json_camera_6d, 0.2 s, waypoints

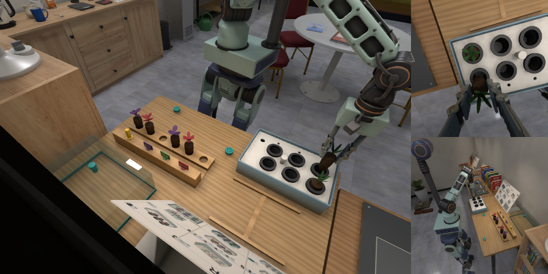R 394 53 634, -3 69 73, -85 -40 35, 34. Camera 644, 3 -69 -73
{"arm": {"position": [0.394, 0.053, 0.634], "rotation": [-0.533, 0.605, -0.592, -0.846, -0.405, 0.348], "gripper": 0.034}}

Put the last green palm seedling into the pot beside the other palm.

{"arm": {"position": [0.394, 0.063, 0.644], "rotation": [-0.533, 0.605, -0.592, -0.846, -0.405, 0.347], "gripper": 0.027}}
